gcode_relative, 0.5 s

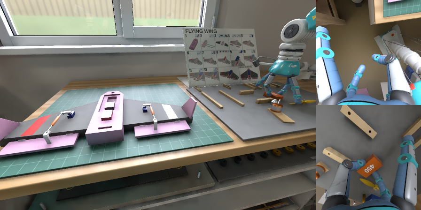R 280 -705 31, -1 0 -100, -51 -86 1, 26, tips 0 -18 123, 89 0 115, 0 22 123, -89 0 114. L 398 253 196, 0 0 -100, 24 -97 0, 26, tips 0 20 123, 96 0 108, 0 -19 123, -93 0 111. Base. Head -36 28. Camera 151 -53 232, 72 -52 -46, -58 -81 0

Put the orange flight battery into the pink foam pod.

T1 G91 G1 X3.1 Y3.3 Z37.3 A0.0 B0.0 C0.0 S11.4
T1 M100 (ring) 0.9 0.0 0.7
T2 G91 G1 X0.0 Y0.0 Z0.0 A0.0 B0.0 C0.0 S25.6
